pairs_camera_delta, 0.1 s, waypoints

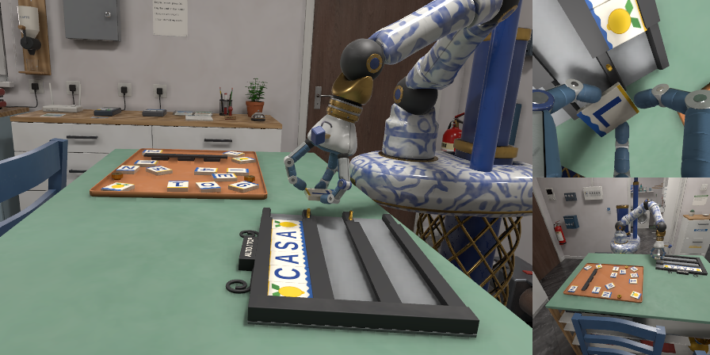R 87 31 768, -31 92 23, -51 -37 78, 43, tips 0 -33 134, 21 12 130, -26 17 133. Base. Camera 259, 4 -97 -24

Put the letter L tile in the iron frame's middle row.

position x=+11 y=+11 z=-19 rotation rx=-1.2 ry=+4.0 rz=+2.2 grip=-15 thumb thumb_x=+0 thumb_y=+4 thumb_z=-2 index index_x=+1 index_y=+0 index_z=+0 middle middle_x=+3 middle_y=-6 middle_z=-2 | base forward=+0 left=+0 turn_left=+0.0
